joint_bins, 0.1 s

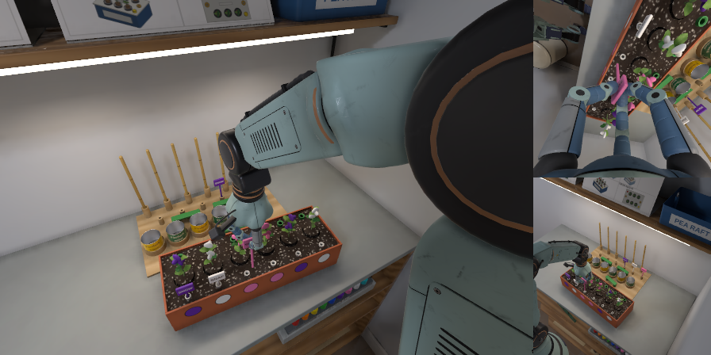R joints -5 2 120 -1 50 11, 383 29 1098, 5 0 -100, 99 -10 5, 3, tips 0 -15 146, 6 3 146, -5 3 146. Torso joints 310. Base. Camera 45 169 1574, 68 -37 -63, -48 -88 0

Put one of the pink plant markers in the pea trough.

128 129 128 128 128 128 0 128 128 128 128 128 128 128 128 128 128 128 128 128
